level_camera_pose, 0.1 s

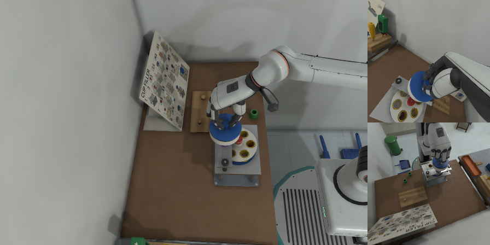R 64 852 539, -2 100 -5, -100 -2 7, 14, tips 21 47 177, 34 81 179, 8 83 178, -14 61 79, -31 60 72. Base. Camera 1173, -8 84 54, 100 10 0
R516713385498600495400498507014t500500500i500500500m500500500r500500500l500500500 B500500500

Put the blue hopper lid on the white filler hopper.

R516714385498600495400498507000t501510498i499494499m501495498l501500500
